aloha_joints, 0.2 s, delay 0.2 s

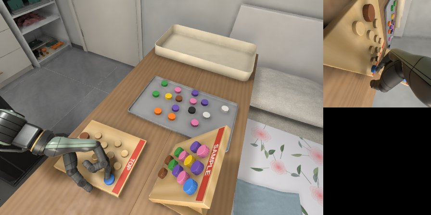R joints 6 -8 134 17 -70 -88, 558 -15 51, 68 -42 -59, 46 88 -11, 20, tips 20 29 149, 20 83 150, 8 52 89, -13 49 80. Torso joints 492. Base. Camera 768 -104 574, -21 61 -76, 92 39 5
[0.106, -0.143, 2.334, 0.300, -1.230, -1.532, 0.17, 0.020, 0.029, 0.149, 0.020, 0.083, 0.150, 0.008, 0.052, 0.089, -0.013, 0.049, 0.080, 0.492, 0.000, 0.000, 0.000]

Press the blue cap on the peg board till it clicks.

[-0.034, -0.054, 2.332, 0.194, -1.304, -1.407, 0.20, 0.020, 0.028, 0.149, 0.019, 0.086, 0.150, 0.008, 0.052, 0.089, -0.013, 0.049, 0.080, 0.492, 0.000, 0.000, 0.000]
